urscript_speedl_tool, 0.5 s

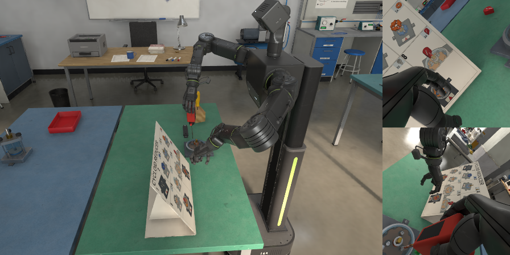R 7 608 1191, -3 100 0, -17 0 -99, 36, tips 11 9 104, 19 57 105, 4 58 105, -10 58 103, -23 54 92. L 45 765 964, 0 100 0, 99 0 -11, 42, tips 12 -12 104, 20 -67 105, 5 -67 105, -8 -34 55, -18 -33 50. Base. Camera 854, 0 51 86, 100 0 0

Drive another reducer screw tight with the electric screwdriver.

speedl(in_tool([0.003, 0.001, 0.026, 0.00, -0.03, 0.00]), a=5) # right
rq_move(189) # right
set_thumb([0.003, 0.002, 0.000]) # right
set_index([0.000, 0.000, 0.000]) # right
set_middle([0.000, 0.000, 0.000]) # right
set_ring([0.000, 0.001, -0.001]) # right
set_little([0.000, 0.000, 0.000]) # right
speedl(in_tool([0.000, 0.000, 0.000, 0.00, 0.00, 0.00]), a=5) # left
rq_move(121) # left
set_thumb([0.000, 0.000, 0.000]) # left
set_index([0.000, 0.000, 0.000]) # left
set_middle([0.000, 0.000, 0.000]) # left
set_ring([0.000, 0.000, 0.000]) # left
set_little([0.000, 0.000, 0.000]) # left
set_base([0.000, 0.000, 0.000])
